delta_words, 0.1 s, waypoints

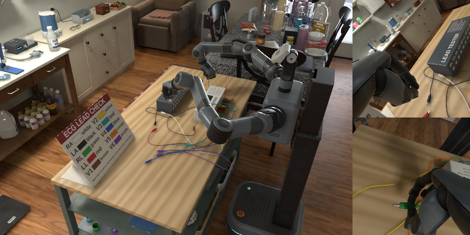R 225 1045 2004, -5 93 36, 75 27 -60, 0, tips 16 34 107, 25 55 109, 6 45 64, -14 42 57. L -31 897 1495, -10 98 15, 56 19 -81, 0, tips 16 -41 123, 24 -52 125, 6 -50 124, -13 -52 121. Base. Camera 1129, 0 57 82, 100 0 0

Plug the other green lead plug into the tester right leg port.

R left 66 up 30 near 65 tipaway 1 ccw 22 tipleft 8t503513494i499488493m500500500r500501499 L right 0t501498499i500502499m500500500r500500500 B500500500
